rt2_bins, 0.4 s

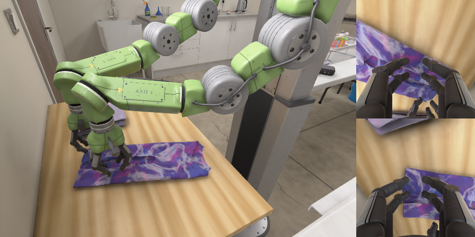R 580 -50 47, 1 0 -100, -100 8 -1, 26, tips 18 -21 147, 18 21 146, -18 21 147, -18 -21 147. L 514 84 58, 0 0 -100, 97 24 0, 26, tips 19 21 147, 18 -21 147, -18 -20 147, -18 21 147. Base. Camera 465 533 518, -28 -78 -57, -94 33 1

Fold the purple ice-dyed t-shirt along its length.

0 129 124 128 128 128 107 203 128 128 128 128 128 128 128 128 128 128 128 128 150 124 126 127 128 101 203 128 128 128 128 128 128 128 128 128 128 128 128 128 128 128
